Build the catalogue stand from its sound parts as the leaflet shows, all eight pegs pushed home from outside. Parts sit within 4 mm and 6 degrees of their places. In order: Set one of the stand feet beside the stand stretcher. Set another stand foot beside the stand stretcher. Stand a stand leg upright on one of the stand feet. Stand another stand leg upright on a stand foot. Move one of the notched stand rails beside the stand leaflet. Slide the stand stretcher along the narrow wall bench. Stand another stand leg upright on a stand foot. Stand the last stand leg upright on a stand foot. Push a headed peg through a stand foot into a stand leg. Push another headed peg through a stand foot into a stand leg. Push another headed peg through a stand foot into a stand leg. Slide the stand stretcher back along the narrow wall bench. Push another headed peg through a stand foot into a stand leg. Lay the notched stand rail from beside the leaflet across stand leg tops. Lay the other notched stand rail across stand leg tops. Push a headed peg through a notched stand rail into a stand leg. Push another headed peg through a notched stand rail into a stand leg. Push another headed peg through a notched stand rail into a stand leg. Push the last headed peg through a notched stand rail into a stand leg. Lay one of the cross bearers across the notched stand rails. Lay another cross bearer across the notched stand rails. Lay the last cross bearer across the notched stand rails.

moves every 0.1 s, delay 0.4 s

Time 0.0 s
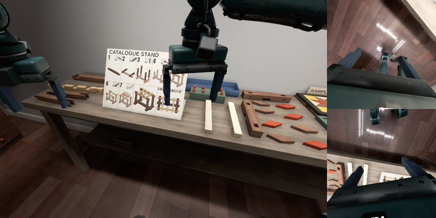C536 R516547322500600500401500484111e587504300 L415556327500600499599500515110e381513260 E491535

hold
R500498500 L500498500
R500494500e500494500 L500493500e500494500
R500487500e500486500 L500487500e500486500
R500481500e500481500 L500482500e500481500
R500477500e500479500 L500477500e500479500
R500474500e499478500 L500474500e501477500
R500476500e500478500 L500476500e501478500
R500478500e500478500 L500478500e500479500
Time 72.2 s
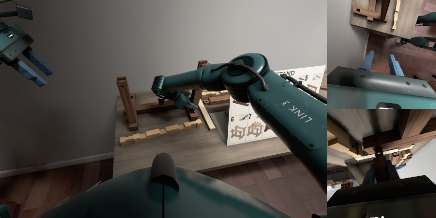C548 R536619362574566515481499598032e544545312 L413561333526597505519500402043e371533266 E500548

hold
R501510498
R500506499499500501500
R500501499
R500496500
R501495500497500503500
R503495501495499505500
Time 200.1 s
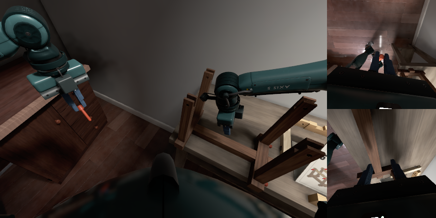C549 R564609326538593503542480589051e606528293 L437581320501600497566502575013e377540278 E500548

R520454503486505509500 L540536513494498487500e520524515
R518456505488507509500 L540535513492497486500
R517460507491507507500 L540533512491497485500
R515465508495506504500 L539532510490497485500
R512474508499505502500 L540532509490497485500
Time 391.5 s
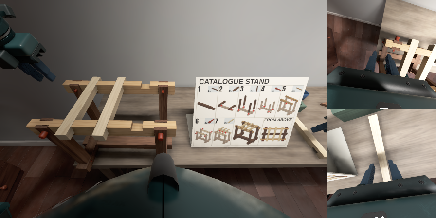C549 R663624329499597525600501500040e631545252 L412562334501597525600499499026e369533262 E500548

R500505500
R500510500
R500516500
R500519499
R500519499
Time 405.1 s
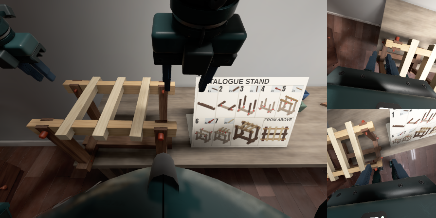C549 R511545304501596526600500497059e584501297 L412562334501597525600499499026e369533262 E500548

L496498498500500500534
L492496495
L485492491499501501500
L478489487
L472487484
L468486483
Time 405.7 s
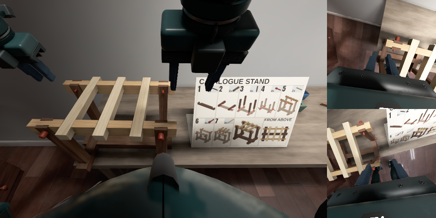C549 R513544303501597526600499497059e586501296 L411562334501597525600499499027e369533262 E500548

L468486484
L472488486500499499500
L481493489
L488496493
L494499497
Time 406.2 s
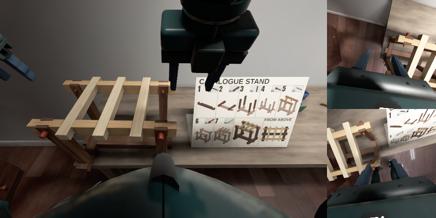C549 R513544303501597526600499497059e586501296 L399556327500597525600500498060e366534252 E500548

L498500499
L500500500501500500500
hold
hold
hold
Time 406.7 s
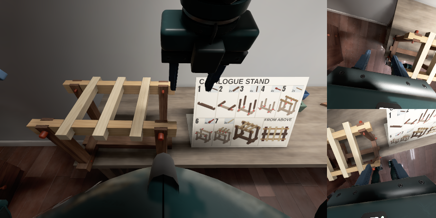C549 R513544303501597526600499497059e586501296 L389552322501597525600499499060e365535246 E500548

hold
L501500501
L502500501
hold
hold
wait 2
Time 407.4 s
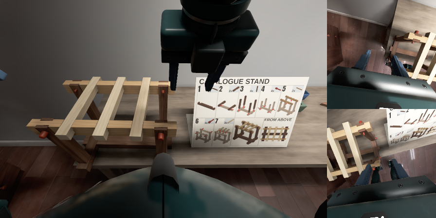C549 R513544303501597526600499497059e586501296 L389552322501597526600499499060e365535246 E500548

hold
hold
hold
hold
hold
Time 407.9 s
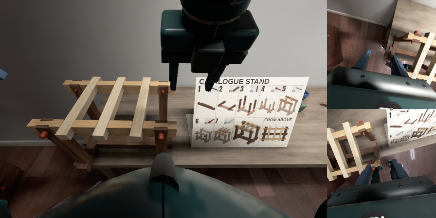C549 R513544303501597526600499497059e586501296 L389552322501597526600499499060e365535246 E500548

hold
hold
hold
hold
hold
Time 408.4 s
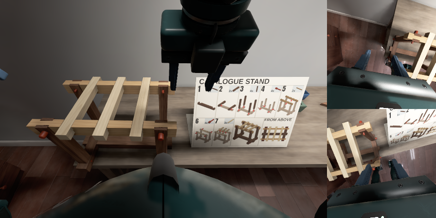C549 R513544303501597526600499497059e586501296 L389552322501597526600499499060e365535246 E500548

done
